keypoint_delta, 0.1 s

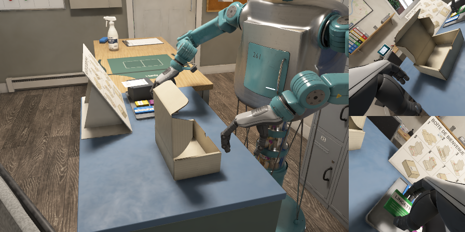R -43 514 1195, 0 100 0, -96 0 -29, 50, tips 15 14 124, 21 79 125, 4 79 125. L 178 427 659, -13 99 2, 98 14 -13, 61, tips 15 -9 124, 21 -85 125, 4 -85 125. Base. Camera 1430, 0 45 89, 100 0 0

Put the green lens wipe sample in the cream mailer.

R500497500485499495514499504t501519497i500487498m500493499 L500500500504501499496500501t500500500i500500500m500500500 B500500500
